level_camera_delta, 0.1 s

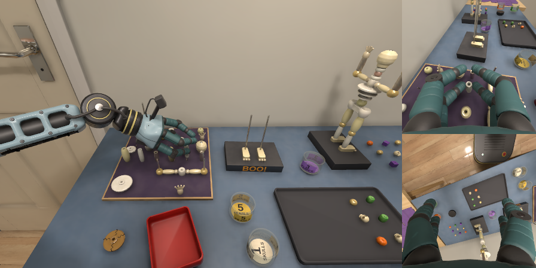R 375 103 127, 0 100 0, -94 0 34, 112, tips 19 -66 131, 19 66 131, -19 66 131, -19 -66 131. L -35 329 396, 84 51 15, 18 0 -98, 7, tips 19 12 131, 19 -11 131, -19 -13 132, -19 13 132. Base. Head 20 37. Camera 402, 0 61 80, 100 0 0

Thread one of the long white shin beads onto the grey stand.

R500500500500500500500i500500500m500500500r500500500 L516457513500500500501t500500500i500500500m500503499r500496499 B500500500
